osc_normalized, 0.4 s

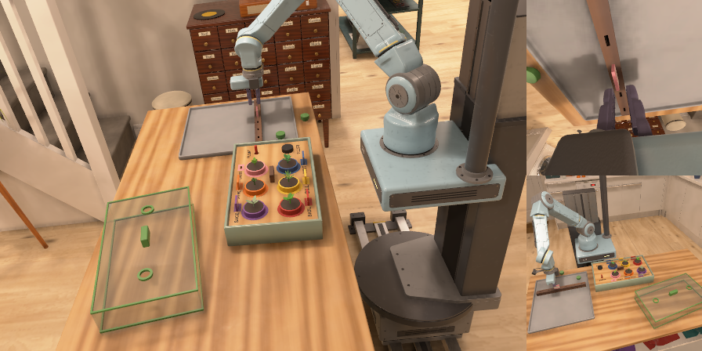R 503 -246 81, 1 0 -100, 100 0 1, 16. Base. Camera 433 1175 760, 5 -82 -57, -99 2 -11

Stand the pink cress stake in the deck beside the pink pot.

[0.005, 0.034, -0.151, -0.004, 0.014, 0.014, 0.56, 0.000, 0.000, 0.000]
